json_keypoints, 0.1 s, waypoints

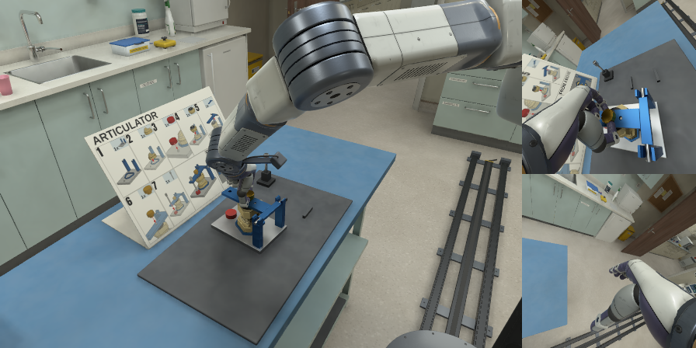R 583 2 538, 0 0 -100, 100 0 0, 96, tips 15 -12 123, 21 106 124, 4 106 125, -13 107 122, -28 104 102. L 353 555 101, 0 0 -100, -85 53 0, 12, tips 18 -28 106, 18 -64 108, 6 -45 62, -10 -42 56, -22 -42 51. Base. Camera -317 792 630, 78 -32 -54, -38 -92 0
{"right": {"points": [582.8, 2.3, 657.8, 524.8, 2.3, 537.8, 640.8, 2.3, 537.8], "thumb": [14.9, -12.0, 123.1], "index": [21.1, 105.6, 124.2], "middle": [3.9, 106.3, 125.3], "ring": [-12.5, 106.7, 121.6], "little": [-28.1, 104.4, 102.2]}, "left": {"points": [352.8, 555.4, 220.6, 339.1, 563.1, 100.6, 365.9, 546.6, 100.6], "thumb": [18.2, -28.3, 106.4], "index": [17.6, -64.4, 107.6], "middle": [6.4, -45.2, 62.5], "ring": [-10.4, -42.2, 56.1], "little": [-22.1, -42.1, 50.9]}, "base": [0.0, 0.0, 0.000]}

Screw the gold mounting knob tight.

{"right": {"points": [582.3, 2.3, 657.5, 524.3, 2.3, 537.5, 640.3, 2.3, 537.5]}, "left": {"points": [353.7, 552.4, 220.6, 352.2, 562.1, 100.6, 355.0, 542.3, 100.6], "thumb": [18.1, -39.5, 102.0], "index": [19.9, -52.2, 102.0], "middle": [6.4, -44.5, 63.3], "ring": [-10.6, -42.4, 56.0], "little": [-21.7, -42.1, 50.7]}, "base": [0.7, -0.3, 0.000]}
